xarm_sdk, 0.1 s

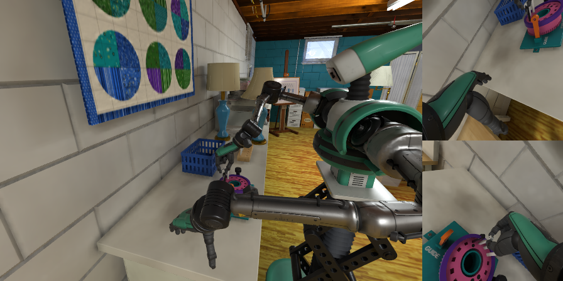R 472 73 142, 4 -2 -100, 99 17 4, 1, tips 15 36 124, 16 57 126, 7 45 63, -10 43 56, -22 42 51. L 445 456 136, 0 1 -100, -77 63 1, 96, tips 15 17 120, 21 -111 122, 4 -112 123, -12 -112 118, -28 -109 99. Base. Camera 303 800 548, 28 -90 -34, -96 -29 -1
right.set_servo_cartesian([471.5, 72.6, 142.2, 177.9, 1.6, 99.5])
right.set_gripper_position(5)
right.move_thumb(15.1, 35.5, 124.0)
right.move_index(16.4, 57.5, 125.5)
right.move_middle(6.7, 44.7, 62.9)
right.move_ring(-10.3, 43.0, 56.0)
right.move_little(-22.2, 42.2, 50.8)
left.set_servo_cartesian([445.4, 455.8, 135.8, 179.7, 0.6, -129.4])
left.set_gripper_position(850)
left.move_thumb(14.6, 17.1, 120.4)
left.move_index(20.8, -110.9, 121.9)
left.move_middle(3.6, -111.5, 123.0)
left.move_ring(-12.5, -112.0, 118.5)
left.move_little(-28.4, -109.0, 98.7)
base.move(0.0, 0.0, 0.0)

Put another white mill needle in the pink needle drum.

right.set_servo_cartesian([471.7, 72.8, 138.9, 177.9, 1.5, 99.5])
right.set_gripper_position(0)
right.move_thumb(16.3, 46.4, 120.4)
right.move_index(18.0, 45.9, 121.5)
right.move_middle(6.7, 44.7, 62.7)
right.move_ring(-10.4, 43.2, 55.9)
right.move_little(-21.8, 42.2, 50.7)
left.set_servo_cartesian([445.1, 455.5, 136.1, 179.7, 0.6, -129.4])
left.move_thumb(14.7, 17.4, 120.4)
left.move_middle(4.1, -111.4, 122.8)
left.move_ring(-12.5, -111.8, 118.5)
left.move_little(-28.3, -108.9, 98.8)
base.move(-0.1, 0.0, 0.0)
